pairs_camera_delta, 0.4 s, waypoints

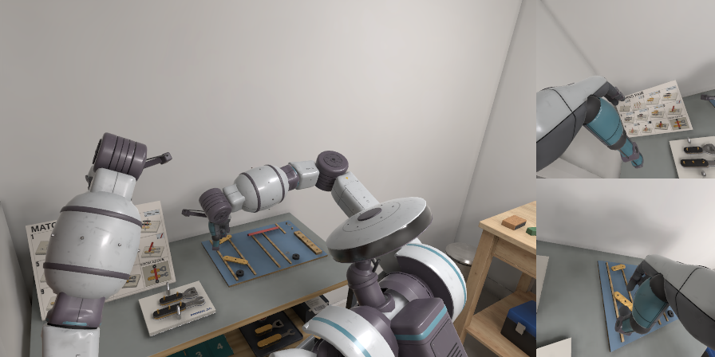R -177 236 1321, -3 91 42, 12 -41 90, 23, tips 24 26 135, 25 84 135, 9 55 92. L -381 70 895, -14 79 60, 70 51 -51, 119, tips 22 14 152, 30 -130 154, 6 -130 154. Base. Camera 884, 3 -92 -40

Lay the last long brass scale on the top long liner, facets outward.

R: position x=+37 y=+2 z=+53 rotation rx=+0.3 ry=+5.6 rz=+2.1 grip=-5 thumb thumb_x=+1 thumb_y=+4 thumb_z=-2 index index_x=+0 index_y=-2 index_z=+0 middle middle_x=+0 middle_y=+0 middle_z=+1 | L: position x=+0 y=+0 z=+0 rotation rx=+0.0 ry=+0.0 rz=+0.0 | base forward=+0 left=+0 turn_left=+0.0
